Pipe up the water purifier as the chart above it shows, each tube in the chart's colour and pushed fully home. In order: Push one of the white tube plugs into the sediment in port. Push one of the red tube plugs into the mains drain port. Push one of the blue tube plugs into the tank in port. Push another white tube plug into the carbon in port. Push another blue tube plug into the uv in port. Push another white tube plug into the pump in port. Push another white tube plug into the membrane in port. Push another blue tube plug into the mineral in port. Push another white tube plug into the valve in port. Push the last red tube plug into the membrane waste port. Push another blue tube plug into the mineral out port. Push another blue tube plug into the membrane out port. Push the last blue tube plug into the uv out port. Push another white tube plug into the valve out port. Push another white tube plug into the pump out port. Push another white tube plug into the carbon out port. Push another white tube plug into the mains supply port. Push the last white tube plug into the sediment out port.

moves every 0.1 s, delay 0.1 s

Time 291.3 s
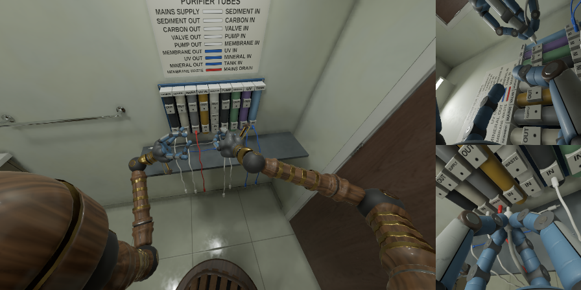C544 R503629397460529587523595479009t500486679i515500679m500514679r486500679e628619299 L457626386591470529535593486024t500522679i643500660m500478679r355500658e424680272 E515544

R496525524501502485500 L444496493480503522500e427473516
R497524523501502486500 L447496494481503521500e427467514
R497522522501502488500 L449498495482502521500e433463513
R497520524501502490500 L452504500481498522500e441461512
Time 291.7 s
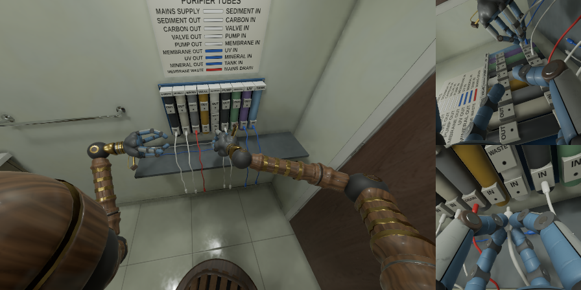C544 R502641409470535588544587480009t500486679i515500679m500514679r486500679e620613308 L431626384595511528502590456024t500522679i643500660m500478679r355500658e395669279 E515544

R497517527501501492500 L454511505480494523500
R497512525500501495500 L461520512480489522500
R498507520 L468527519481485522500
R499503513 L473532522482483523500
